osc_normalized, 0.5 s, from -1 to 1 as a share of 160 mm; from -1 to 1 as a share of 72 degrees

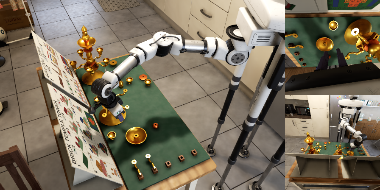R 791 251 172, -22 -17 -96, 61 -79 0, 27. Base. Camera 670 997 1058, 1 -71 -71, -100 -1 -1

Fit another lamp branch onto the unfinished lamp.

[-0.202, 0.221, -0.106, -0.003, 0.009, -0.289, 0.52, 0.000, 0.000, 0.000]
